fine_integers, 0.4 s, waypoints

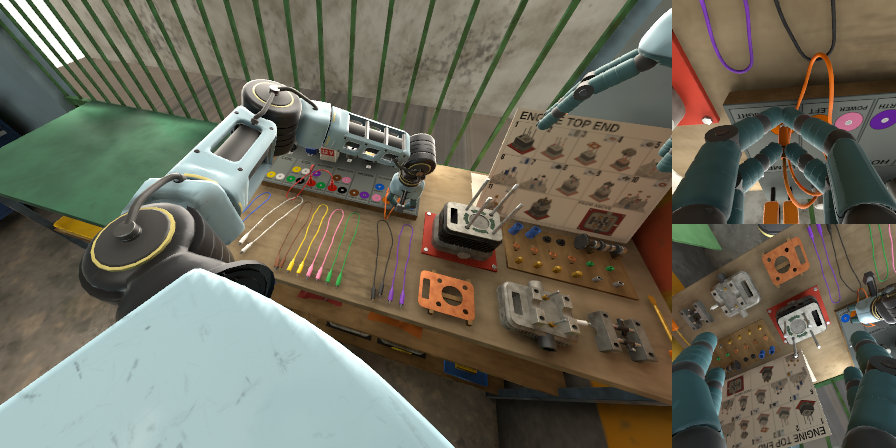R 547 -26 1228, 0 0 -100, 0 100 0, 112, tips 19 -66 131, 19 66 131, -19 66 131, -19 -66 131. L 583 222 881, 27 12 -95, -35 94 2, 0, tips 19 4 132, 19 -7 132, -19 -9 131, -19 8 131. Base. Head 43 54. Camera 107 50 1399, 43 40 -81, 68 -74 0
54685,-2575,122788,1,-31409,17,11170,1858,-6585,13116,1857,6569,13122,-1857,6569,13122,-1857,-6569,13121,58315,22196,88089,-5029,28004,1084,0,1858,397,13182,1857,-734,13223,-1857,-876,13131,-1857,843,13097,0,0,0,7439,9377

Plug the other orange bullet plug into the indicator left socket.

54827,-2467,122771,2,-31414,13,11170,1858,-6583,13116,1857,6567,13122,-1857,6567,13122,-1857,-6567,13122,58500,22305,88022,-5334,29817,545,57,1857,-211,12925,1857,227,12828,-1857,-189,12857,-1857,275,12849,-4,-2,1,7386,9339
